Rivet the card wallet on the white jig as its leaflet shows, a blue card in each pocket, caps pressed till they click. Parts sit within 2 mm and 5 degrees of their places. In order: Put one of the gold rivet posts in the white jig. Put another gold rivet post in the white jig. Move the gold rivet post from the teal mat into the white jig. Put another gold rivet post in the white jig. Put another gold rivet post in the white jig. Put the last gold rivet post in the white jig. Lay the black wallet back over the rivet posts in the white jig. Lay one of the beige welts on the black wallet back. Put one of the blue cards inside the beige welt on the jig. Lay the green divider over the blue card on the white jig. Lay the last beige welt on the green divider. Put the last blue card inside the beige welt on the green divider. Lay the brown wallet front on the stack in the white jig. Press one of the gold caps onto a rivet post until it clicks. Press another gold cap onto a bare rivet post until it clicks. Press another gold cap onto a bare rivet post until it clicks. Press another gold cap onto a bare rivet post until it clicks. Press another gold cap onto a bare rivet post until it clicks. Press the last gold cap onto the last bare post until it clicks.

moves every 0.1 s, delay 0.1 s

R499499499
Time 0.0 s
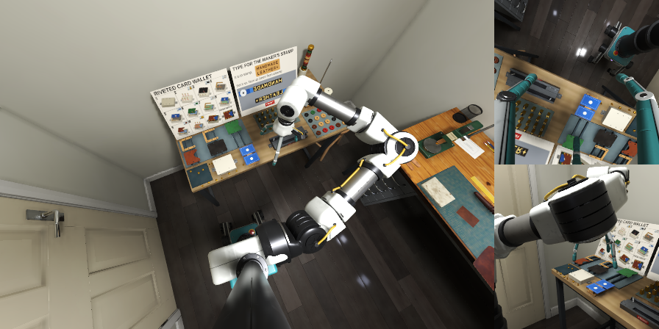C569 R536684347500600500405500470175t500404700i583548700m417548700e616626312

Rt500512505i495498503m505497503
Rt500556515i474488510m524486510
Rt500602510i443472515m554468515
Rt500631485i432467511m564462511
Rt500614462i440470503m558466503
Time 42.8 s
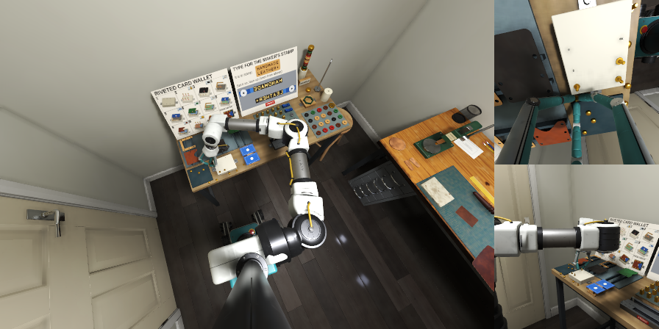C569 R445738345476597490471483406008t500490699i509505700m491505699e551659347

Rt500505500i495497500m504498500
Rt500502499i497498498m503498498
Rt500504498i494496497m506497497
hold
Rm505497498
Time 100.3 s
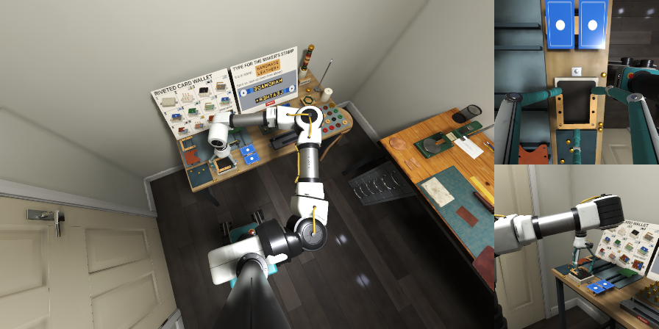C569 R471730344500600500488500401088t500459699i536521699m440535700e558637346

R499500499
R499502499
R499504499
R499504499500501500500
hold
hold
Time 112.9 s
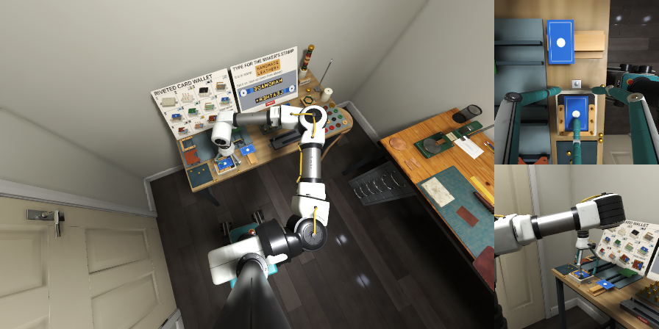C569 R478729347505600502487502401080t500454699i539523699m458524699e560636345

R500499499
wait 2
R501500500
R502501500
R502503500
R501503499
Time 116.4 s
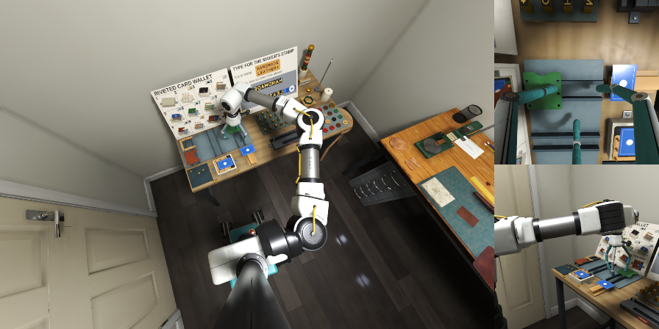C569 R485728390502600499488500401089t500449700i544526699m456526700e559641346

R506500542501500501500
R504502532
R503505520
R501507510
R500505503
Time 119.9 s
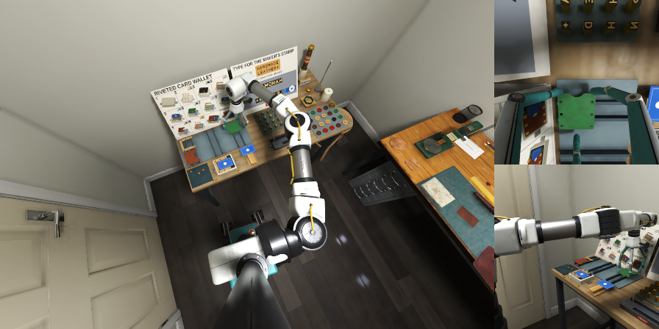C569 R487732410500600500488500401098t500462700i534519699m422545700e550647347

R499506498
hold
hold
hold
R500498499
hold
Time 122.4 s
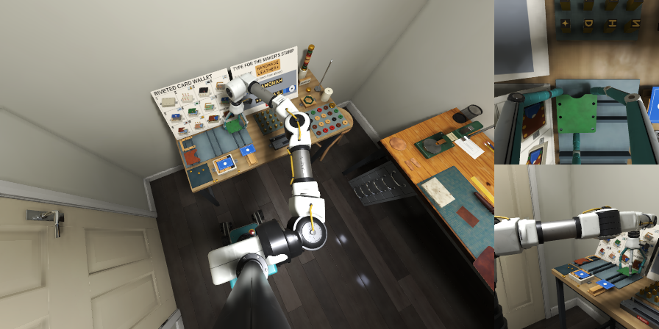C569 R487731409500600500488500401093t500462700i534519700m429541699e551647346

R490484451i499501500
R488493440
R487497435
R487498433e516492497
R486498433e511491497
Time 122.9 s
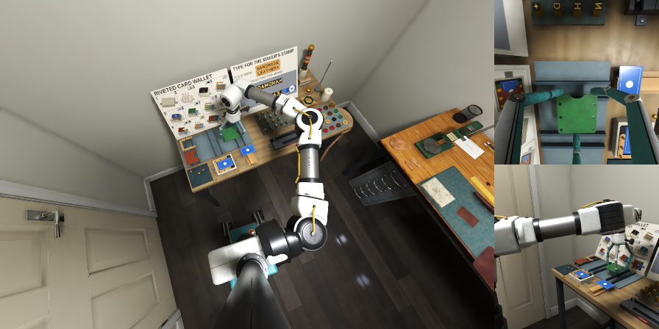C569 R483726392500600501488501401093t500463700i533519700m429541699e560640345

R487499434e506492498
R486500435e502495499
R487499439e501495499
R488499444
R490500453
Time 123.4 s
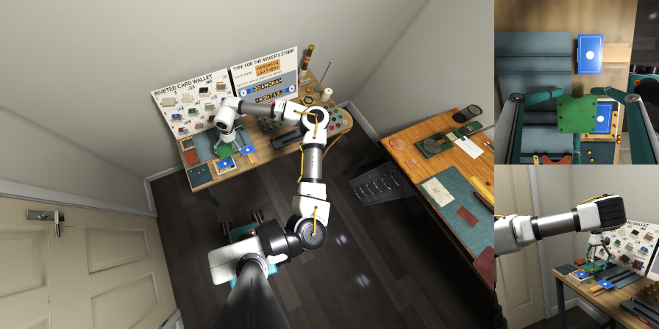C569 R477726364500600501488501401093t500463700i533519700m429541699e563636345

R492504462
R495507474
R497509485
R499508493
R499505498499500500500
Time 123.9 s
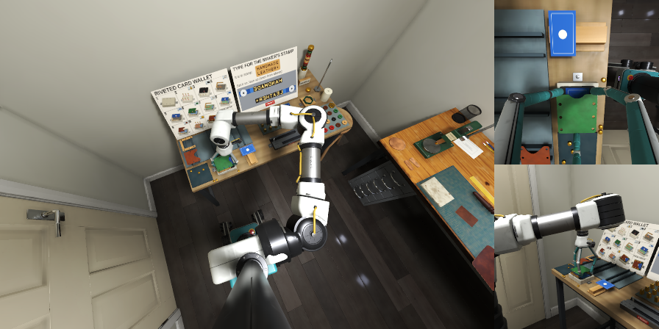C569 R474728346500600500488500401093t500463700i533519700m429541699e560637346

hold
hold
hold
R500500499
R500502500
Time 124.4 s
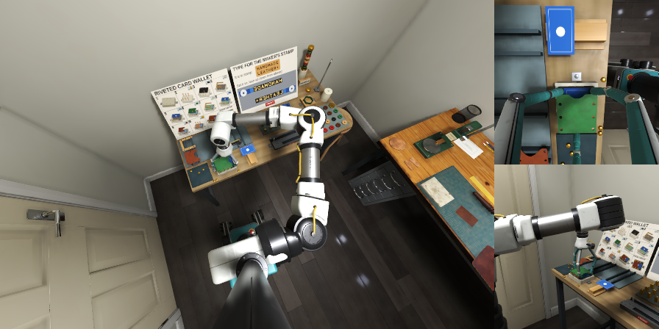C569 R474730346500600499488499401093t500463700i533519700m429541699e560638346

R500504500
hold
R499502499
hold
hold
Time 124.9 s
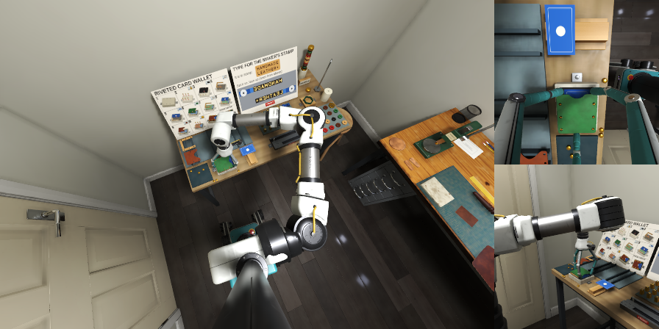C569 R474731346500600499488499401093t500463700i533519700m429541699e560639346

hold
Rt500497500i501501499m500500501
Rm501500501
Rt500497500i502500499m501500501
Rt500499500i501500500m499500500
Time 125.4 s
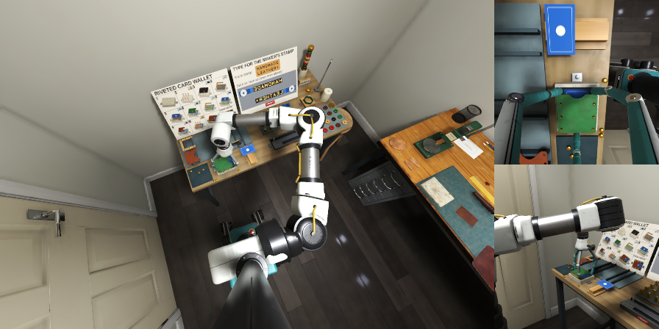C569 R474732346500600499488499401096t500460700i534520699m428542700e560639346

hold
Rt500501500m498501500
Rm498501500
hold
Rm499501500
Rt500499500m499501500
Rm499501500
Rm499501500
Rm499501500
Rm498501500
R500497499
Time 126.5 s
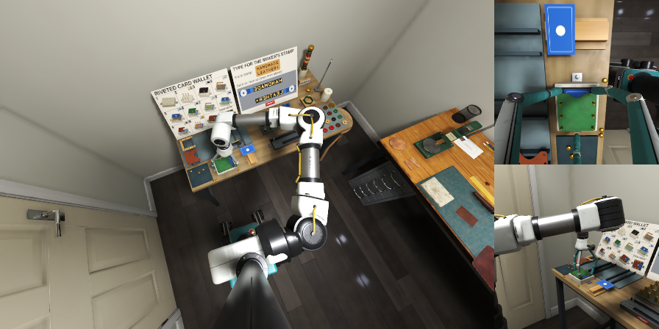C569 R474732346500600499488499401100t500460700i535520699m424544700e560639346

R500495499
R497491501
R492488503
R481490510
R469494517
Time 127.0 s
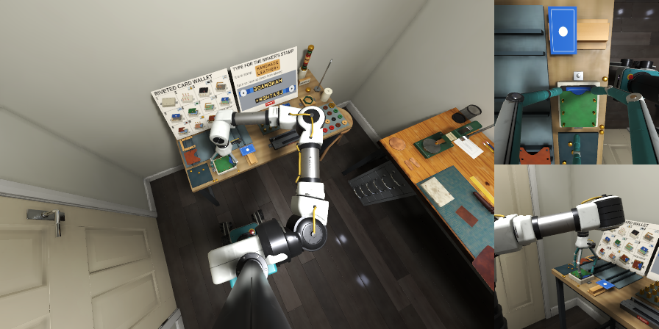C569 R472729347500600499488499401101t500460700i535520699m422545700e559638346

R457498524
R449499528
R446499529
R445499530
R445499530
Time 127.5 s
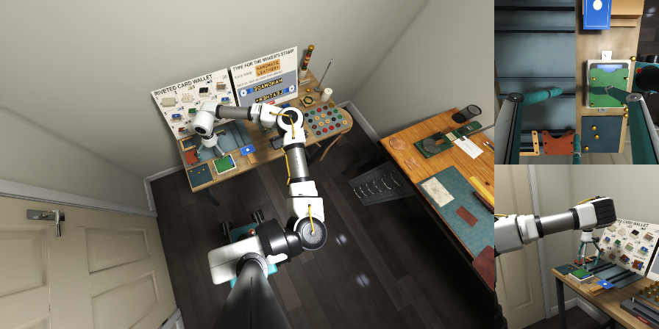C569 R455728358501600499488499401101t500460700i535520699m422545700e541640346

R445499530
R446499530
R448499529502500501500
R453499526
R459499523
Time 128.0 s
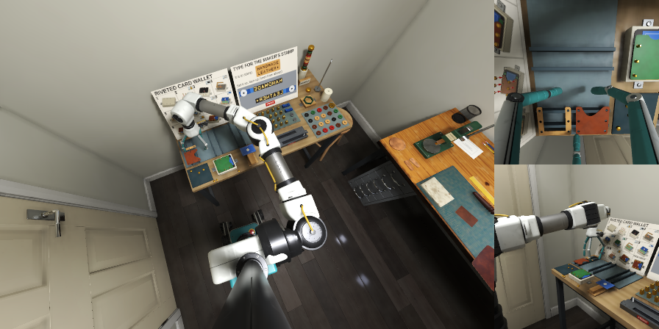C569 R430728373501600498488499401101t500460700i535520699m422545700e514646341

R467501518
R474502514
R484505508
R492506503
R498505500
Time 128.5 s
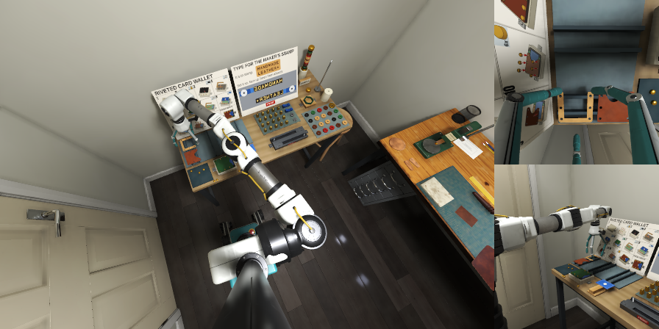C569 R418729380500600499488499401101t500460700i535520699m422545700e491652328

hold
hold
hold
hold
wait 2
R502498497
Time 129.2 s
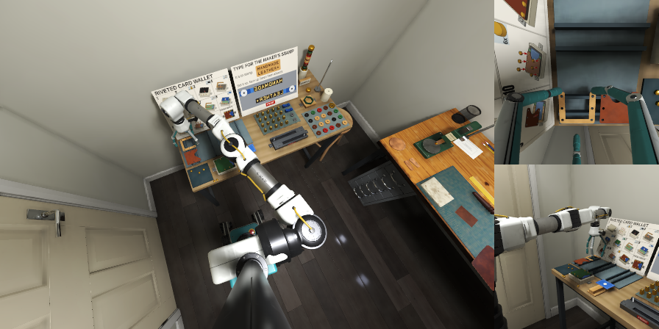C569 R417731381500600500488500401101t500460700i535520699m422545700e490654327

hold
hold
hold
hold
Rm505497500
hold
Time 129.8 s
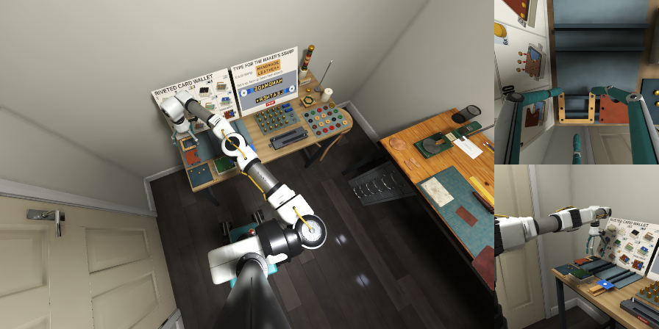C569 R417730380500600500488500401101t500460700i535520699m422545700e490653328

Rm505497500
Rm505497500
hold
Rm503498500
hold
hold
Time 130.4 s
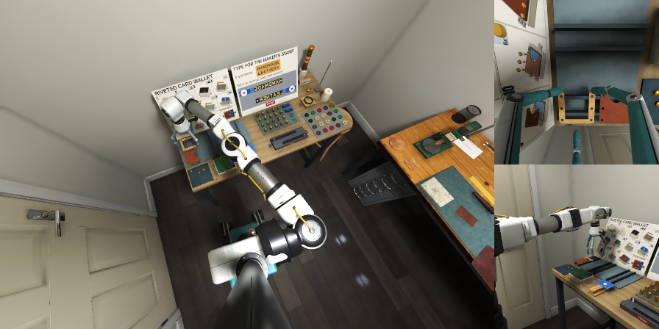C569 R417731380500600500488500401094t500460700i535520699m432539700e490653328

hold
R501504497
R501510497
R501512497
R500510498
R500505498
hold
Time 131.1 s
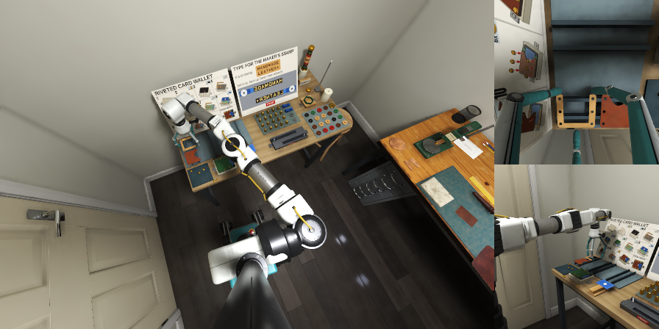C569 R418734380500600500488500401094t500460700i535520699m432539700e490655328

hold
hold
Rm504498501
hold
Rm504498501
Rm503498500
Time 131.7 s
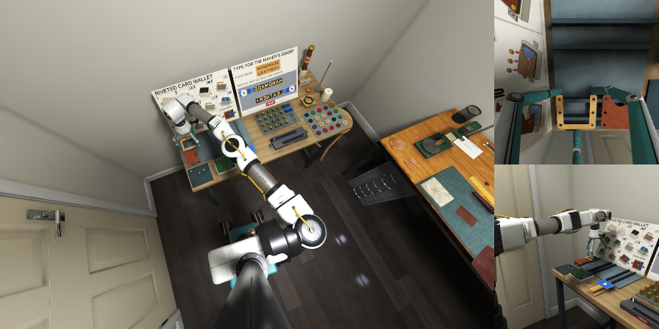C569 R417735380500600500488500401091t500460700i535520699m435537701e490656327

hold
hold
Rm502499500
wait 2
Rm502499500
hold
Rm502498500
Rt500501500m502498500
Ri499501500
R501496498i498501500m503498500
R501489498
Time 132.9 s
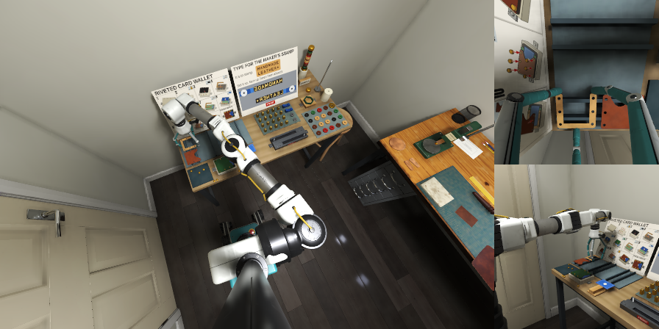C569 R417735380500600500488500401088t500460700i535520700m439535700e490656327

R505482495i497501500
R513475489500500499500i497500500m504499501
R525476483
R536483476500500499500t500500499m504499500
R545492470500500499500
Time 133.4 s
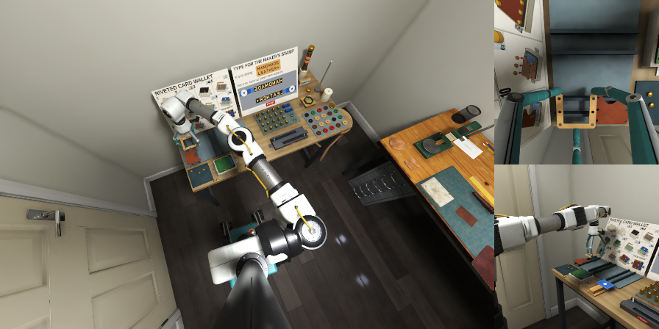C569 R421728378501600500488501401088t500460700i534520700m439535700e499649334

R550496466500500498500e562480524
R553498463500500498500
R554499462500500498500
R554500462499500498500
R553499463499500497500
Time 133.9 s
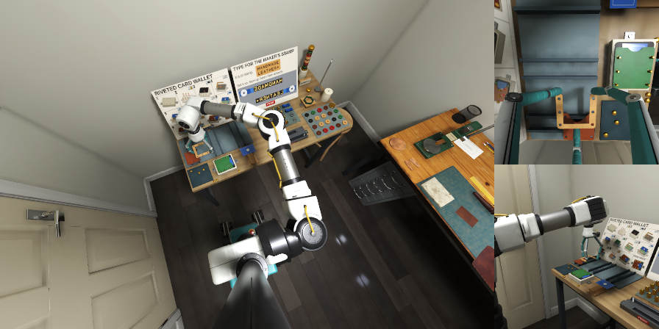C569 R440726365502600502488503401088t500460699i534520700m439535700e527639344

R551499465
R547499468500500497500
R541500472
R533502476
R525503481
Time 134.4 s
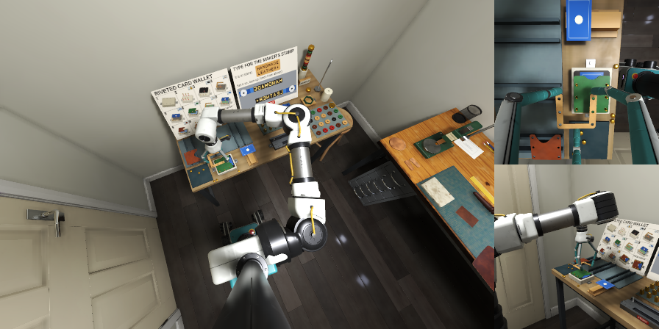C569 R464726349505600503488504401088t500460699i534520700m439535700e548635346

R516505488
R508507494
hold
R500502498500500499500
hold
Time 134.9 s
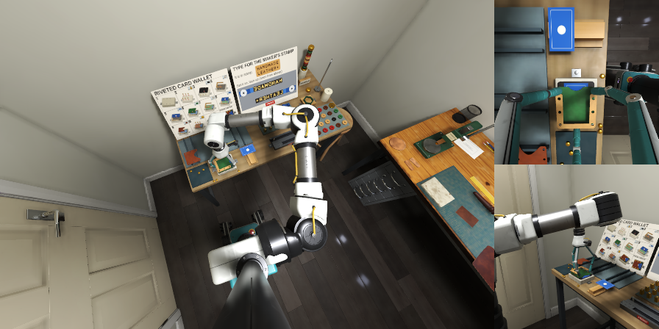C569 R471728344506600503488503401088t500460699i534520700m439535700e554635346

R499499498
hold
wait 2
R498499499
R498499500
hold
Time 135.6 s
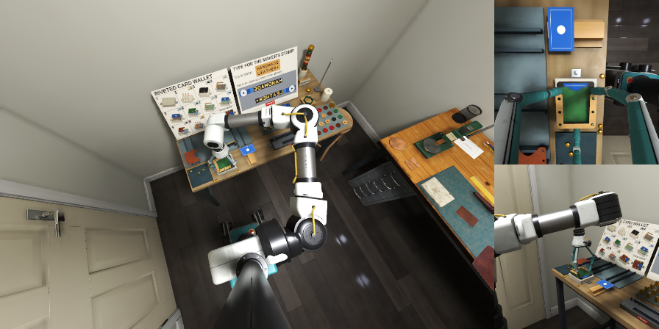C569 R471729344506600503488503401088t500460699i534520700m439535700e553635346

hold
hold
R499502499
R499504498500501500500
R500506498
R500505498
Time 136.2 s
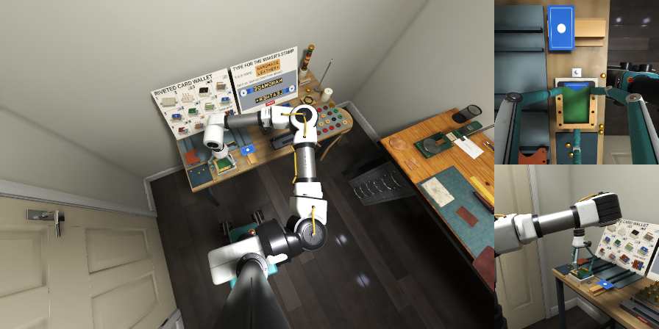C569 R471729345506600503488503401088t500460699i534520700m439535700e553636346

R500503499e500500500
hold
hold
hold
hold
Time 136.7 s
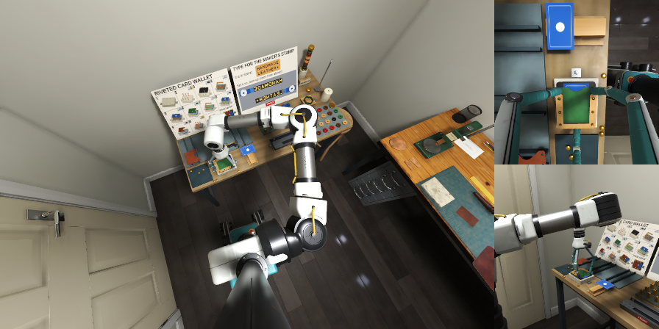C569 R471731344506600502487503401088t500460699i534520700m439535700e552636346

Rt500495500i504502500m497502499
Rm496502499
hold
Rt500499501i502501500
Rt500500501
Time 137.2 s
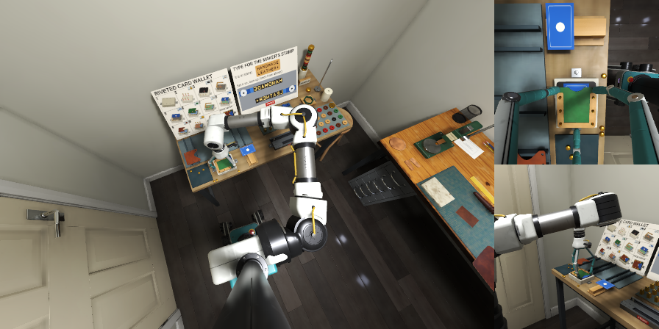C569 R471731344506600502487503401096t500455699i538522700m436537699e552636346

hold
hold
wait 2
R500497499m497502501
R501495499
R504492501
